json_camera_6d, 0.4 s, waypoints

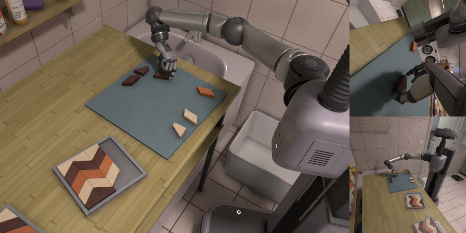R -39 -164 1196, -28 79 55, 73 54 -41, 35, tips 13 7 105, 13 72 106, 5 37 62, -8 34 55. Base. Camera 1618, 8 -66 -75
{"arm": {"position": [-0.039, -0.164, 1.196], "rotation": [0.619, -0.286, 0.731, 0.733, 0.544, -0.408], "gripper": 0.035, "thumb": [0.013, 0.007, 0.105], "index": [0.013, 0.072, 0.106], "middle": [0.005, 0.037, 0.062], "ring": [-0.008, 0.034, 0.055]}, "base": [0.000, 0.000, 0.000]}

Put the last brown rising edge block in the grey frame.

{"arm": {"position": [-0.040, -0.161, 1.199], "rotation": [0.620, -0.284, 0.731, 0.730, 0.549, -0.406], "gripper": 0.026, "thumb": [0.013, 0.013, 0.105], "index": [0.013, 0.066, 0.106], "middle": [0.005, 0.037, 0.062], "ring": [-0.008, 0.034, 0.055]}, "base": [0.000, 0.000, 0.000]}
